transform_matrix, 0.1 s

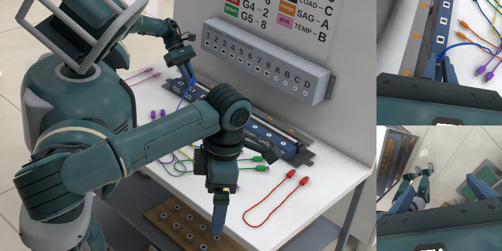R 312 -366 412, 0 0 -100, 0 -100 0, 110. L 353 652 84, 47 -53 -71, -74 -67 1, 15. Base. Camera 171 -1109 1090, 9 82 -56, 100 -5 8
right matrix: 1.000 0.001 0.000 0.312 0.001 -1.000 0.000 -0.366 0.000 0.000 -1.000 0.412; gripper: 0.110
left matrix: 0.479 -0.744 0.465 0.353 -0.519 -0.668 -0.534 0.652 0.708 0.014 -0.706 0.084; gripper: 0.015
base: 0.000 0.000 0.000

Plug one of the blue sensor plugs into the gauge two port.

left matrix: 0.479 -0.744 0.466 0.353 -0.519 -0.668 -0.533 0.652 0.708 0.013 -0.707 0.079; gripper: 0.000
